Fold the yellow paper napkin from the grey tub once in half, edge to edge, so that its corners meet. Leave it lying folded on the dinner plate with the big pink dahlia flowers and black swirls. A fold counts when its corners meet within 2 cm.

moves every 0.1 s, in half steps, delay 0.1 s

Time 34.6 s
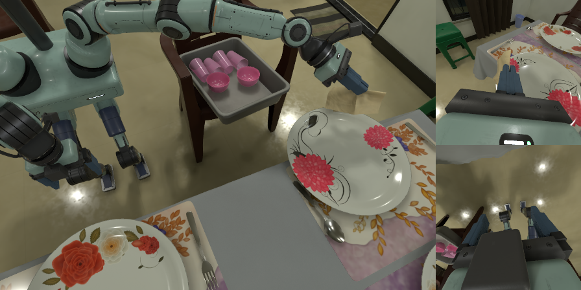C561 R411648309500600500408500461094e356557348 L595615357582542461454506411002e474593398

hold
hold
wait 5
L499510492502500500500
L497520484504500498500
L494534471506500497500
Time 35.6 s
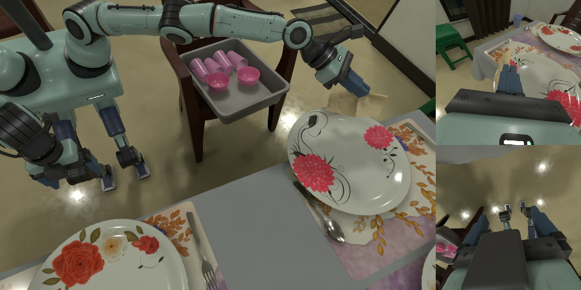C561 R411648309500600500408500461094e356557348 L595615355582542460454506412002e476598398

L491544461506500495500
L490550455508500495500
L486550449510502495500
L483546446513500493500
L479540442513500493500
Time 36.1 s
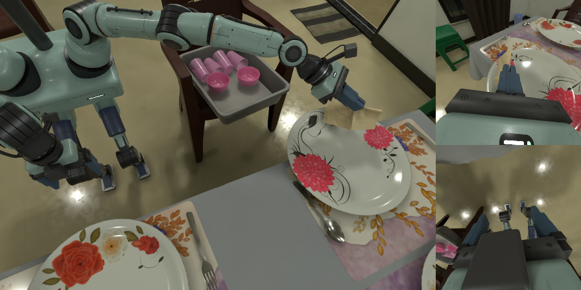C561 R411648309500600500408500461094e356557348 L594623349583542462454512412002e474599393

L475532440515500493500
L473524435515500493500
L469522435516500495500
L467518435516500495500
L463518437516500495500
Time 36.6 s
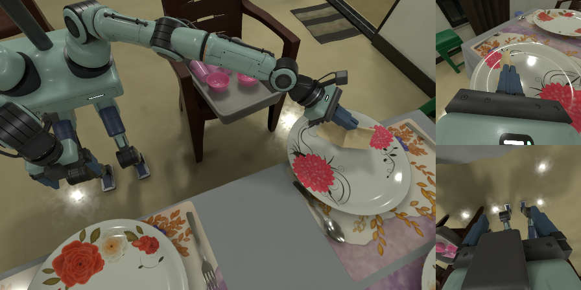C561 R411648309500600500408500461094e356557348 L590629338584542466454521414002e471602385

L463516439514500495500
L467516445514500495500
L472512455510498497500
L480508470508498499500
hold
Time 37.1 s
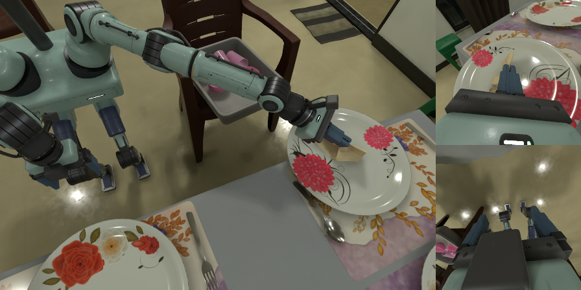C561 R411648309500600500408500461094e356557348 L584632327585543470455531416002e466605377

hold
hold
hold
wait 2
L502488504506500495500
L501474508515500491500
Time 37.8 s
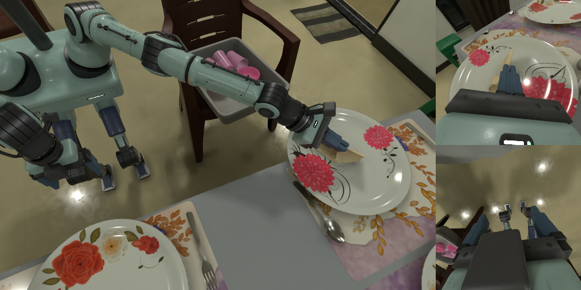C561 R411648309500600500408500461094e356557348 L582633325586543471456532416002e465606376

L501458514527500486500
L500448522538500483500
L501450532546496484500
L501456538547492486500
L503468540543490490500
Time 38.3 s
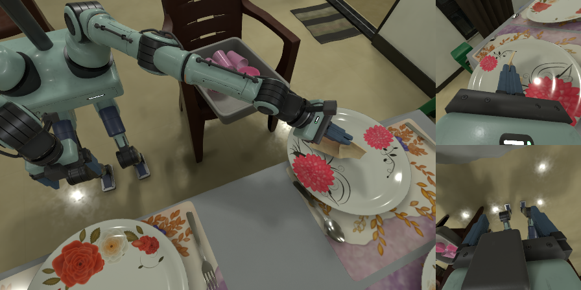C561 R411648309500600500408500461094e356557348 L582626327589540478459549423002e463603374

L501476532535492491500
L500486524525494494500
hold
hold
hold
